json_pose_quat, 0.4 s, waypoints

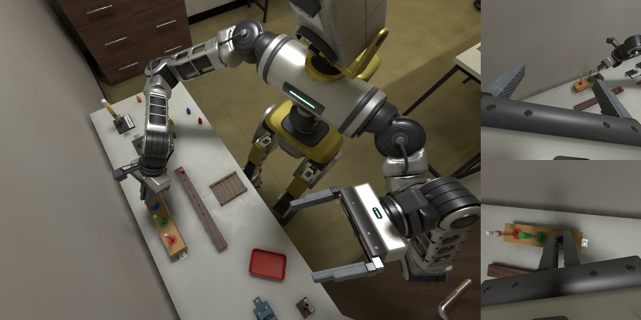R 529 -192 951, 53 4 -85, 6 -100 0, 10. L 380 190 1245, 77 -56 -31, -63 -71 -30, 110. Base. Camera 499 133 1634, -34 -27 -90, -67 74 3
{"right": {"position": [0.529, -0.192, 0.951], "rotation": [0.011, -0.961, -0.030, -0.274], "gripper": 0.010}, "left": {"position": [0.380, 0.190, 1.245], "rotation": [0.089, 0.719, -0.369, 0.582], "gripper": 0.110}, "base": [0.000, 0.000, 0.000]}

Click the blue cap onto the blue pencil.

{"right": {"position": [0.528, -0.194, 0.940], "rotation": [0.006, -0.965, -0.032, -0.261], "gripper": 0.000}, "left": {"position": [0.383, 0.189, 1.244], "rotation": [0.089, 0.720, -0.369, 0.580]}}
